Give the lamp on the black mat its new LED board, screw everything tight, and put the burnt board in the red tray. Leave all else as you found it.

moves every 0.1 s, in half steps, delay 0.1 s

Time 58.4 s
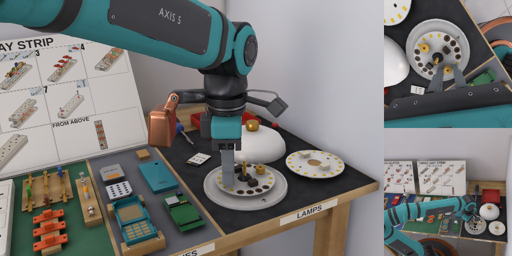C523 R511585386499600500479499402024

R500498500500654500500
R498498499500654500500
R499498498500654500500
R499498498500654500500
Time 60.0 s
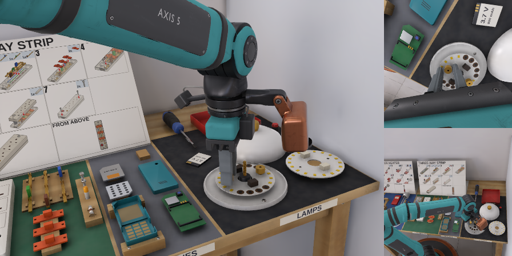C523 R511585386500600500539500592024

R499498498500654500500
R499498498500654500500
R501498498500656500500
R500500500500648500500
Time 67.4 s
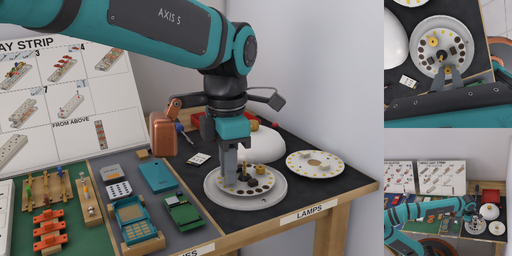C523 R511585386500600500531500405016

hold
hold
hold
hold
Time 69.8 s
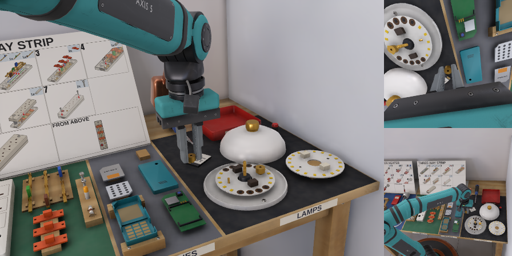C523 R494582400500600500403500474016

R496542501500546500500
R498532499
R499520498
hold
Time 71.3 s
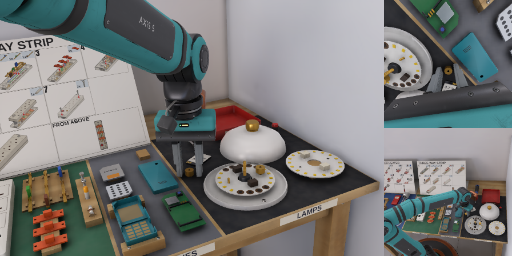C523 R493590401500600500401500510027

R501438498500582500500
R512436495500614500500
R523440492500634500496
R541456487500642500500
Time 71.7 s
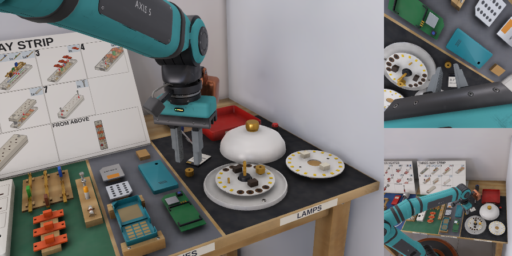C523 R493581401500600500410500543027

R555470485500648500500
R570484482498648499500
R577492479498650499500
R584498477498650499500
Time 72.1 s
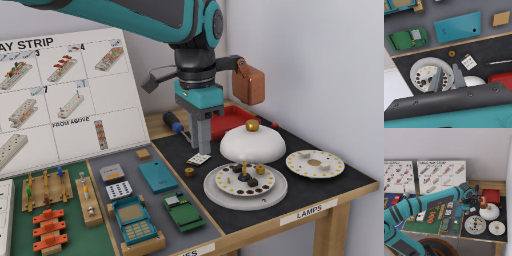C523 R501576399500600501467499594023

R584498477499650498500
R587500476499650498500
R584500477498648499500
R577500479498648499500
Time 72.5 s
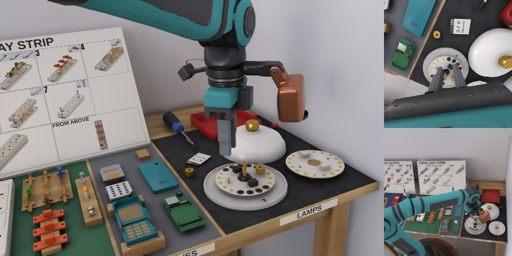C523 R514575396500600500545500589023

R566504482500650500500
R548514487498650499500
R530524490500648500500
R514534494498634499500
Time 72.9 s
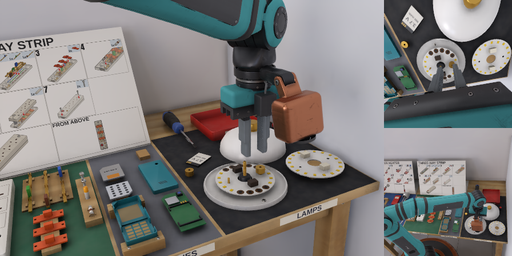C523 R525576393499600500596500529023

R505536497500612500500
R501536498500576500500
R501532498500542500500
R499522498
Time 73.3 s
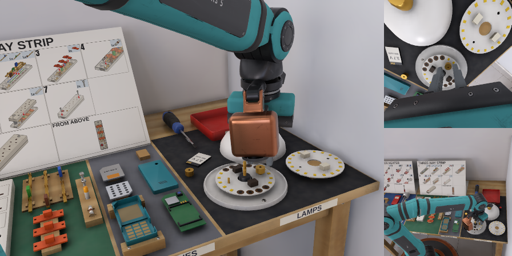C523 R527582393500600500594500465023

R499510498500506500500
hold
hold
hold
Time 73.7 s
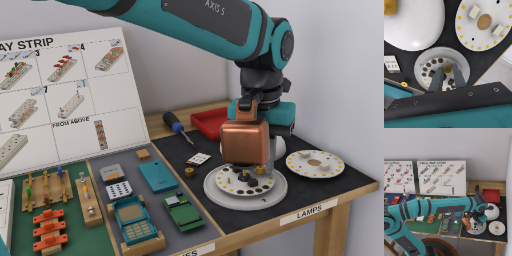C523 R527585392499600500591500458023

R500498500500500500476
hold
hold
hold
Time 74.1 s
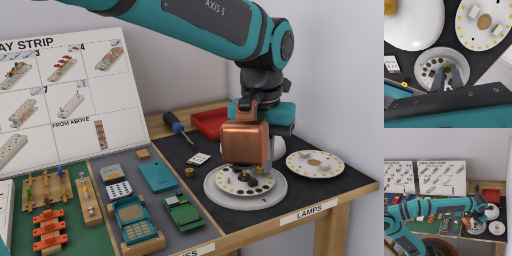C523 R527585392499600500591500458016

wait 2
R500498500500454500500
R500498500501408498500
R500498500501368498500
R500498500501352498500
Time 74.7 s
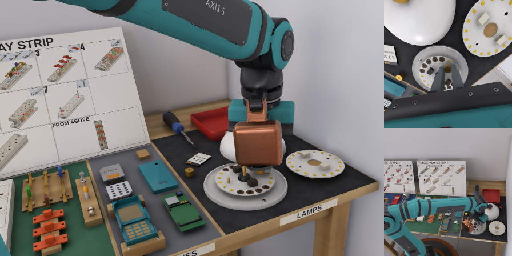C523 R527585392500600499600500493016

R500498500500346500500
R498498499500344500500
R498498499500344500500
R498498499502344501500
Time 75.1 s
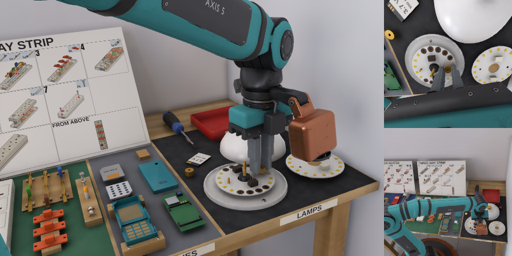C523 R527585392500600499579501561016

R498498499502346501500
R498498499502346501500
R498498499500346500500
R498498499500344500500
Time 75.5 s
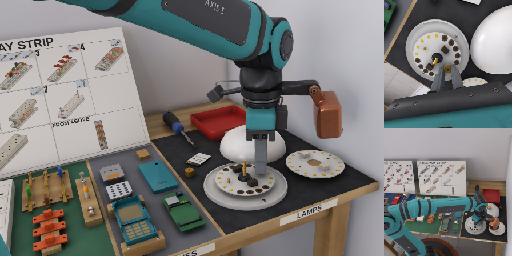C523 R527585393500600499498501600016

R498498499500344500500
R499498498502344501500
R499498498500346500500
R499498498500346500500
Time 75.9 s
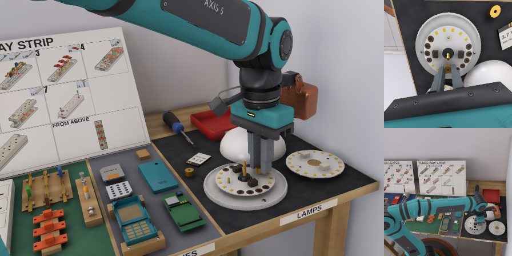C523 R527585393501600500431501573016

R499498498500346500500
R499498498499346502500
R499498498499346502500
R499498498499344502500
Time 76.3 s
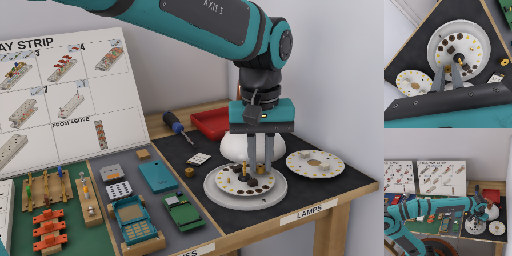C523 R527585393501600500400501498016

R499498498500344500500
R499498498500344500500
R499498498500346500500
R499498498498346499500
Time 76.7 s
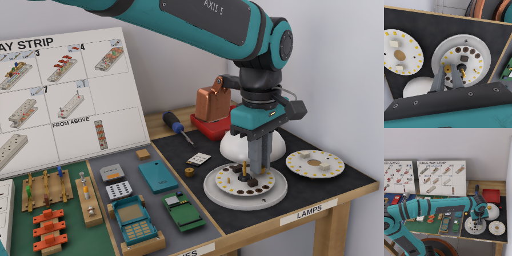C523 R527585393500600501435501424016

R501498498498346499500
R501498498498346499500
R501498498498344499500
R501498498498352499500
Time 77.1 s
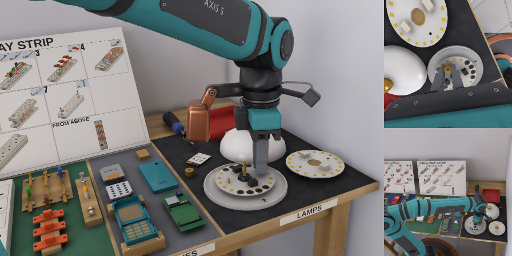C523 R527584393500600501512501401016

R501498498498392499500
R501498498498436499500
hold
hold
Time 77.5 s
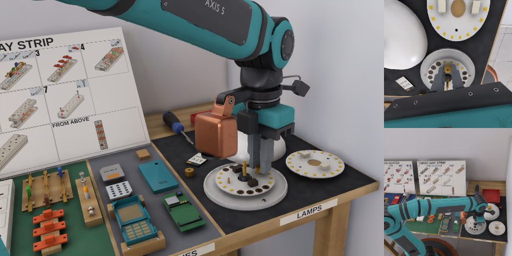C523 R527584393499600500563500422016

hold
hold
R500498500501504498510
R500498500501514498508
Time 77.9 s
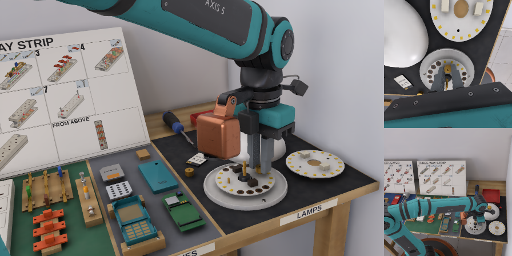C523 R527584393499600500565500424020

R498498499500552500500
R499498498500594500500
R499498498500628500500
R499498498500646500500
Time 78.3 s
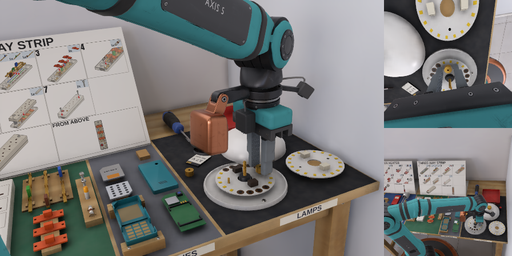C523 R527585393500600500540500408026

R498498499500652500500
R500498500500654500500
R500498500500654500500
R501498498500654500500
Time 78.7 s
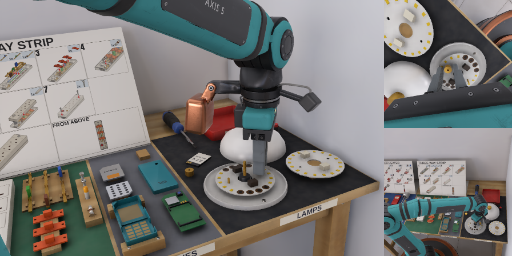C523 R527585393500600500452499412024

R499498498502654499500
R499498498502654499500
R499498498501654498500
R498498499500654500500
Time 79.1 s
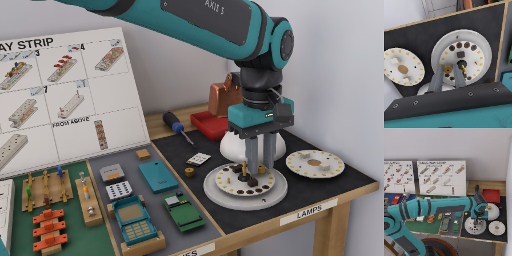C523 R527585393500600500406500467024

R498500499500654500500
R498498499500654500500
R499498498501654498500
R499498498501654498500
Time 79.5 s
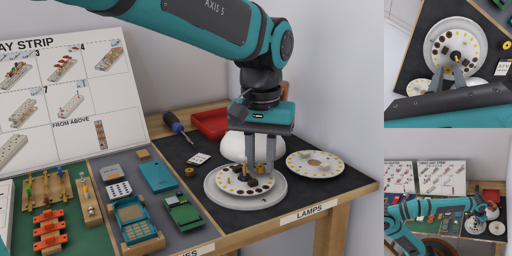C523 R527585393500600500412500547024

R499498498501654498500
R500498500500654500500
R500500500500654500500
R500500500500654500500
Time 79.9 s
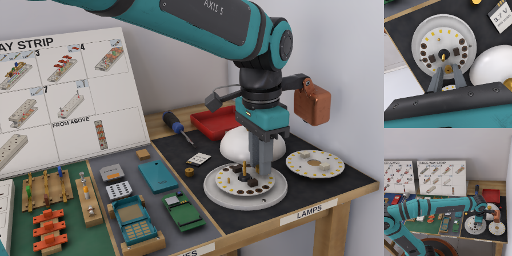C523 R527585393500600500476500597024

R498500499500654500500
R499498498500654500500
R499498498500654500500
R499498498500654500500
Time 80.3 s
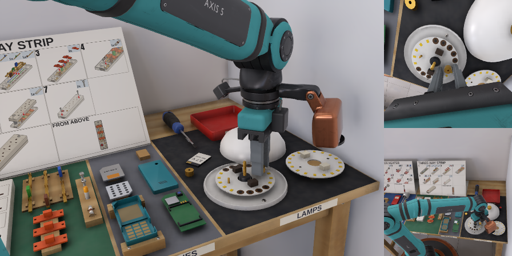C523 R527585393500600500555500583024

R498498499500654500500
R498498499500654500500
R498498499499654502500
R500498500499648502500
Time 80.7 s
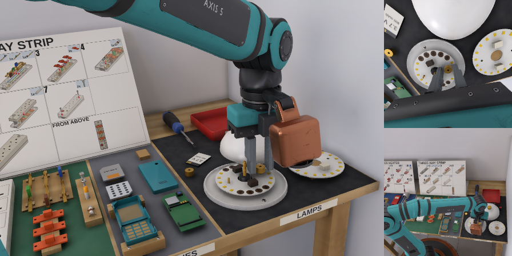C523 R527585393500600500599500515024

R500498500499610502500
hold
R499498498
R499498498500508500476
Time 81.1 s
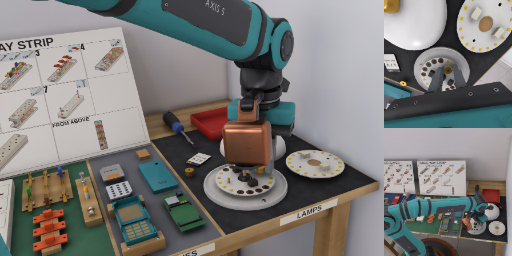C523 R527585393500600500591500460024

hold
hold
hold
R498498499500492500500
R498498499500454500500
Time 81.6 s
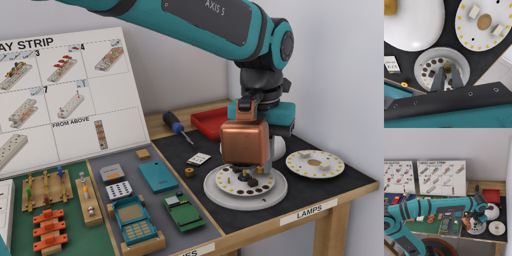C523 R527585393500600500591500458016

R498498499500408500500
R499498498500372500500
R499498498500354500500
R499498498500348500500
